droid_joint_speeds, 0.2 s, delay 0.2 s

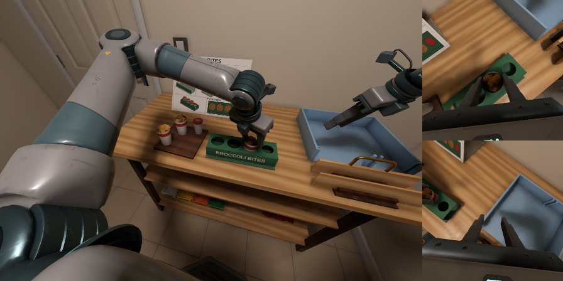R joints 100 45 -81 100 -88 80 17, 683 -191 157, 33 27 -90, 64 -77 0, 50. L joints 109 31 -101 125 -102 73 77, 567 60 79, 40 -14 -90, -34 -94 0, 57. Torso joints 628. Camera 131 34 459, 66 31 -68, 42 -91 0

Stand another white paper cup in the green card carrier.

[0.00, 0.00, 0.00, 0.00, 0.00, 0.00, 0.00, 0.61, 0.03, 0.00, 0.02, -0.01, 0.04, 0.01, -0.02, 0.44, 0.000]
